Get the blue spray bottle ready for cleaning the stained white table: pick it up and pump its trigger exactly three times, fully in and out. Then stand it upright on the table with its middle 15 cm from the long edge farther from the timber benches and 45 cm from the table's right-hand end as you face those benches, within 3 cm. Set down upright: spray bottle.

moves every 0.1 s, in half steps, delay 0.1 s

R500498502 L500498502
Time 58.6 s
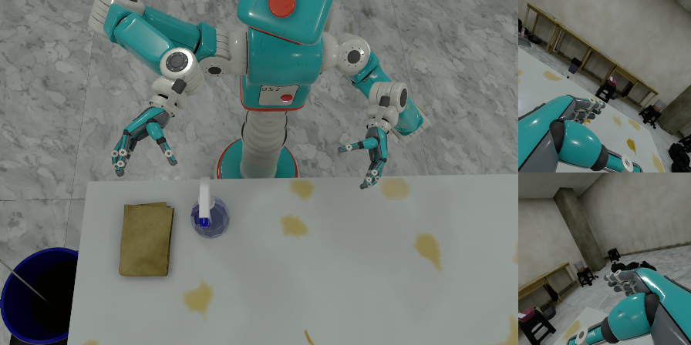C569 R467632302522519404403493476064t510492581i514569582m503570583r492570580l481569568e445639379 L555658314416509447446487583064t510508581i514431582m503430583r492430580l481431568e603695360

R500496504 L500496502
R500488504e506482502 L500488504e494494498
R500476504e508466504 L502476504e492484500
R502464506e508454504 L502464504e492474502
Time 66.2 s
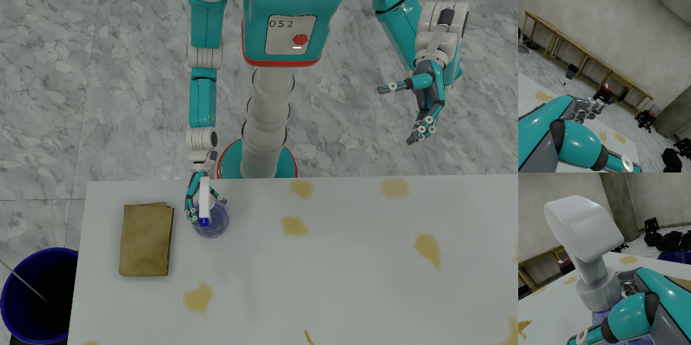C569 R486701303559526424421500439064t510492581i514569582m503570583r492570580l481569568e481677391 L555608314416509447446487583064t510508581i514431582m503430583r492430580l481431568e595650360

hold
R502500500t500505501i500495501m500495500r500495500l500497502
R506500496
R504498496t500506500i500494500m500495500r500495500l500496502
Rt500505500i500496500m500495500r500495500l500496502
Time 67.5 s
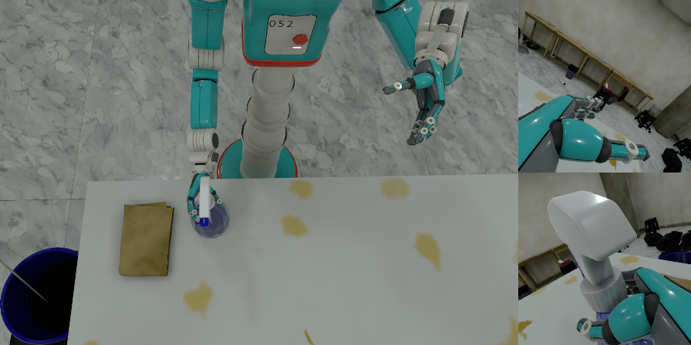C569 R487701302559526424421500439036t510508582i514554583m503553583r492553580l481554572e482677390 L555608314416509447446487583062t532495582i515423579m503423582r492427579l481431568e595650360

Rt500504500i500495500m500495500r500495500l500501500 Lt500447470m500483490r497482488l494489491
Rt500504500i500495500m500495500r500495500 Lt488466479i501493492m500491493r498490493l495491491
Rt500499500i500494500m500495500r500495500 Lt488483490m500496496r499494494
Ri500494500m500495500r500495500 Lt493494496i501498498m500496496r500496496
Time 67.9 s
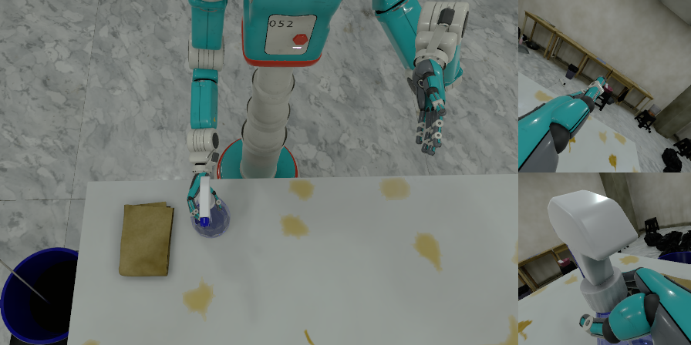C569 R487701302559526424421500439025t510512582i514547583m503546583r492546580l482554572e482677390 L555608314416509447446487583020t541434550i517407567m502402570r489408567l475421559e595650360

Ri500494500m500495500r500495500 Lt495497499r500497497l499498497
Ri500494500m500495500r500495500 L496504500500502500500
Ri500494500m500495500r500499500 L490516494500504498500
Ri500494500m500495500 L487528487498508498500i500499499
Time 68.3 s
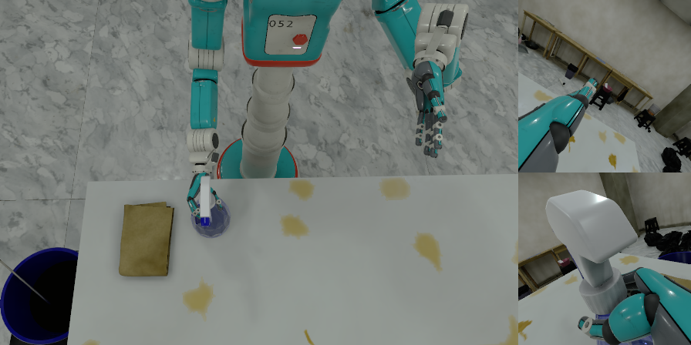C569 R487701302559526424421500439021t510509582i514540583m503540583r492543581l482554572e482677390 L554609313415509448447487584020t537431549i518405564m502398567r489405564l474421559e595651360

Ri500494500m500495500 L485538481498512496500
Ri500494499m500495500 L483546479500514496500
Rt500502500 L479548477500514496500
Rt501517497i499492497m500497498r500497499l500499500 L479550479498514496500
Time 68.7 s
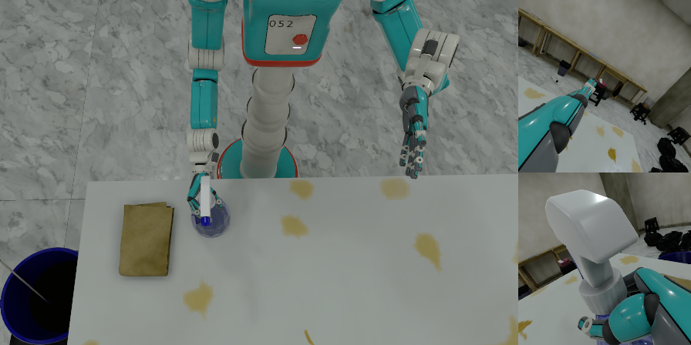C569 R487701302559526424421500439015t510509582i514534583m503534583r492544581l482554572e482677390 L550619308411511457455489589020t536431549i518405564m502398567r489405564l474421559e593657364

Rt502529491i499489494m500495496r500496499l500498500 L479552481498514496500
Rt502527490i499488493r500495498 L479554485500514494500
Rt502526489i499486491m501495497r501493497l500498500 L478554489500514494500
Rt502525488i499486491m501494496r501491497l500496500 L476554491498514496500
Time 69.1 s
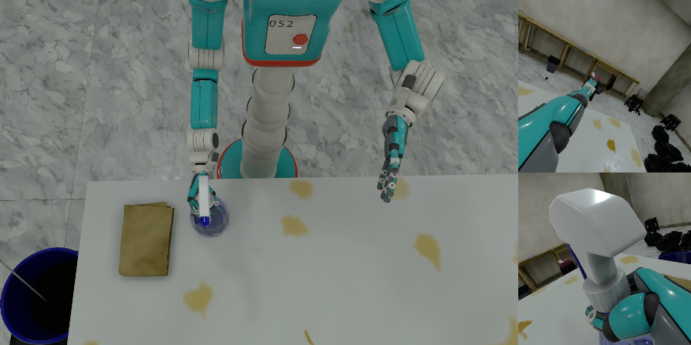C569 R487701302559526424421500439000t511522579i513529580m503531580r492542580l482554572e482677390 L546631304407515466465491593020t536431549i518405564m502398567r489405564l474421559e591661368

Ri499488493l500495500 L476554493498514496500
R502492502t502524488i498486493m500496499l500495500 L478554497500514496500
R506474502500496500500t502526486i498485492l500495500 L478554501500514496500
R512458501500490500500i498484490r500493497l500494500 L478554507500514494500
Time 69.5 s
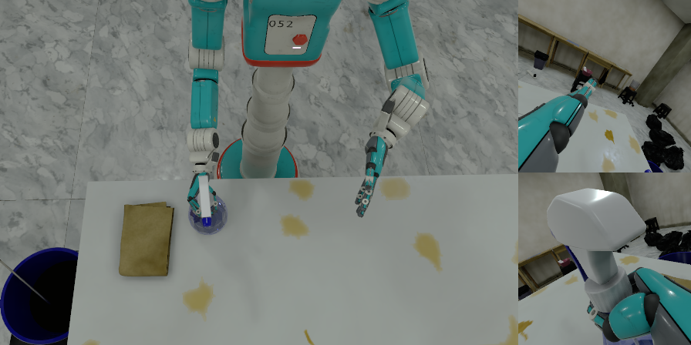C569 R488699302560526424422500438000t511523579i514530581m503528579r492537579l482552572e482677391 L541643303404517476475493596020t536431549i518405564m502398567r489405564l474421559e590664371

R520448497500482500500t502523489i498482489r500497499e494500498 L475554513498516494500
R528452493498474500500i498483489e480498489 L475552515498516496500
R534466494498468500500t502525486i498482488l500495500 L477552517500516496500
R534482494500464500500t503529482i498480485m501497498r500496499 L477552517500516494500
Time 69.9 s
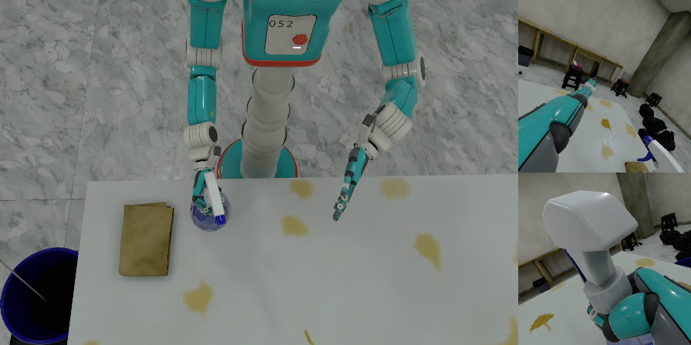C569 R494690301572525436434499425000t511522579i513528581m503527579r492536578l482550571e478676390 L536655306403520487486494599020t536431549i518405564m502398567r489405564l474421559e590665374

R534488494500464500500t504532478i497479485m501496498l500495500 L479552515498516494500
R534488494500466500500t505533476i497479484m501496497r501495498l499494500 L481550511498516496500
R538488494500466500500t505532477r501495498 L484548507500514496500
R538488494500464500500i497477482m500497498 L486544505500512496500
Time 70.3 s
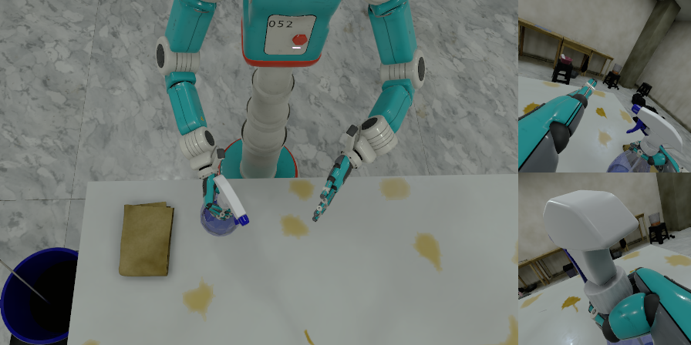C569 R502688299587525457455499410000t511524578i513529581m503526578r493535578l482549571e464671380 L532666308403524498497495600020t536431549i518405564m502398567r489405564l474421559e589666374

R534490496500466502500 L486540503498512496500
R526492495502472502500t504531478m500499499l500494500 L488536501498512496500
R522492497502476502500t504531479i497478483m500496497 L490532502500510496500
R522494499500478502500 L492530502500508496500
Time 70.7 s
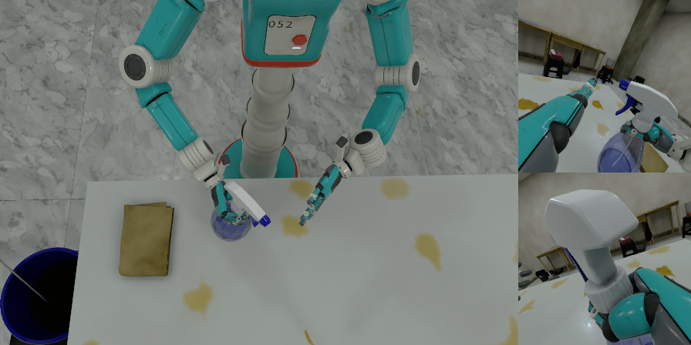C569 R509686298594525477476500403000t511524578i513528581m503525578r493535578l482549571e454657364 L529674308404526506505495600020t536431549i518405564m502398567r489405564l474421559e586667373

R520494501500480502500 L494526502500506498500
R516494501500484502500 L496518502500506498500
R510496502 L498508504
hold
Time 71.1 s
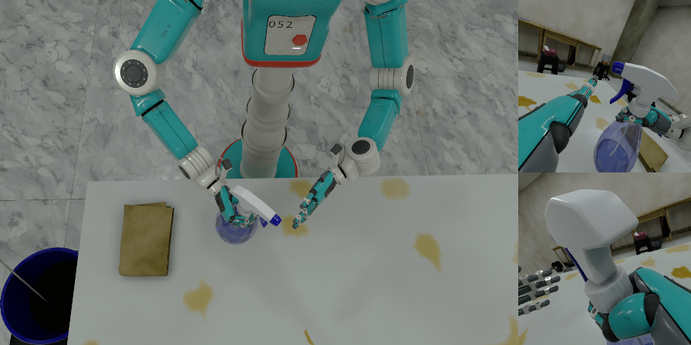C569 R512686297596526487486499401000t512524578i513528581m503524577r493534578l482549571e455652358 L528679308405528510509495599020t536431549i518405564m502398567r489405564l474421559e584668372

hold
R502496504 L500498502
hold
Rt503531480i497479484m500496497r500497499 L494500500500498502500
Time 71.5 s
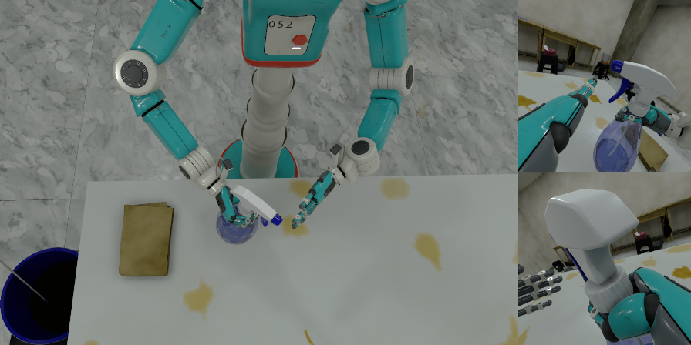C569 R512686297596526487487499401000t511524578i513528581m503524577r493534578l482549571e455652358 L528679308405528510509495599020t536431549i518405564m502398567r489405564l474421559e584668372

L476500493500494508500
R502498504 L461502486501492512500
L455502484503492512500
L454502490504492510500
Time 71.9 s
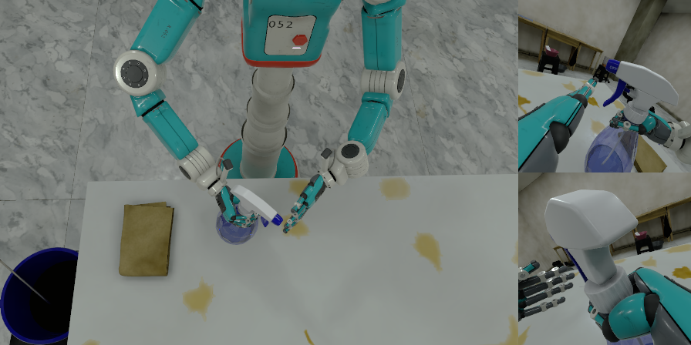C569 R512686297596526487486499401000t511523579i513528581m503524577r492535578l482549571e455652358 L522679305403522507505494600020t536431549i518405564m502398567r489405564l474421559e579669371

L456500500502494508500
Rt503531480i497480485m501496496 L455498512500496506500
L459494524
L462492532500498500500
